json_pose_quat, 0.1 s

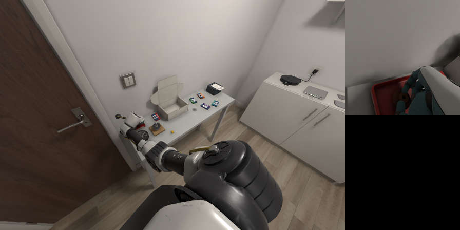R 637 -310 14, 17 12 -98, 56 -83 0, 7, tips 18 31 106, 18 61 108, 6 45 64, -10 43 57, -21 41 52. Base. Head -48 45. Camera 52 -64 708, 47 -53 -71, -75 -67 1
{"arm": {"position": [0.637, -0.310, 0.014], "rotation": [0.031, -0.951, -0.293, -0.099], "gripper": 0.007, "thumb": [0.018, 0.031, 0.106], "index": [0.018, 0.061, 0.108], "middle": [0.006, 0.045, 0.064], "ring": [-0.010, 0.043, 0.057], "little": [-0.021, 0.041, 0.052]}, "base": [0.000, 0.000, 0.000], "head": [-0.843, 0.777]}

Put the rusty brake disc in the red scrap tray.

{"arm": {"position": [0.637, -0.310, 0.006], "rotation": [0.031, -0.951, -0.293, -0.100], "gripper": 0.000, "thumb": [0.017, 0.034, 0.105], "index": [0.019, 0.055, 0.105], "middle": [0.006, 0.044, 0.063]}}
